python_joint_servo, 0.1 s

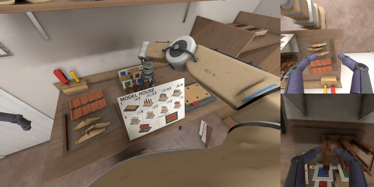R joints 93 2 -138 36 -58 39 43, 530 -249 131, 0 1 -100, -2 100 1, 34, tips 0 -26 146, 0 25 147. L joints 147 42 -123 125 -74 38 76, 308 296 366, 0 0 -100, -1 100 0, 60, tips 0 38 146, 0 -38 147. Torso joints 632. Base. Head -21 50. Camera 89 -27 646, 60 -23 -77, -36 -93 0
right.servo_j([1.615, 0.042, -2.416, 0.627, -1.018, 0.684, 0.749])
right.gripper.move(0.034)
right.move_thumb(0.000, -0.026, 0.146)
right.move_index(0.000, 0.025, 0.147)
left.servo_j([2.571, 0.733, -2.139, 2.177, -1.300, 0.659, 1.333])
left.gripper.move(0.060)
left.move_thumb(0.000, 0.038, 0.146)
left.move_index(0.000, -0.038, 0.147)
torso.move(0.632)
base.move(0.000, 0.000, 0.000)
head.move(-0.370, 0.873)

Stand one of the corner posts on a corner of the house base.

right.servo_j([1.590, 0.036, -2.418, 0.611, -1.001, 0.669, 0.755])
left.move_thumb(0.000, 0.038, 0.147)
